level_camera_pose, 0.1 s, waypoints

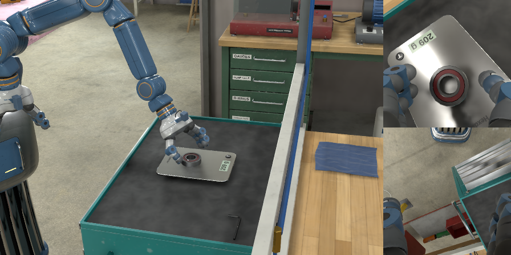R -446 570 1126, 0 100 0, 70 0 71, 115, tips 0 -72 116, 15 70 117, -15 70 117. L -26 767 1360, 51 77 -39, -71 12 -69, 79, tips 0 52 116, 15 -48 118, -15 -52 118. Camera 833, -1 46 89, 100 3 0
R389643531500600500570500571115t500500500i500500500m500500500 L493692590551577461429512431079t500500500i500500500m500500500

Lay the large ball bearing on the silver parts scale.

R388642532 L482674598551577461429512431096t500508500i500489499m500492500
